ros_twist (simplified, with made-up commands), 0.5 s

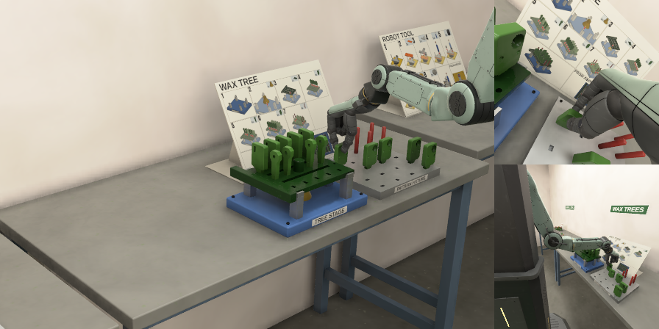R 224 -596 72, 2 -5 -100, 41 -91 5, 2, tips 19 39 149, 22 69 150, 8 52 87, -13 48 77. Base. Camera 1071 1332 863, -26 -89 -38, -96 28 2

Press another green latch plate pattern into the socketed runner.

twist: {linear: {x: 0.004, y: 0.005, z: 0.106}, angular: {x: 0.00, y: 0.00, z: 0.13}}
gripper: {position: 0.000}
thumb: {thumb_x: 0.000, thumb_y: 0.002, thumb_z: -0.001}
index: {index_x: 0.002, index_y: -0.002, index_z: 0.000}
middle: {middle_x: 0.000, middle_y: 0.001, middle_z: -0.010}
ring: {ring_x: 0.000, ring_y: 0.001, ring_z: -0.007}
cmd_vel: {linear: {x: 0.000, y: 0.000}, angular: {z: 0.000}}
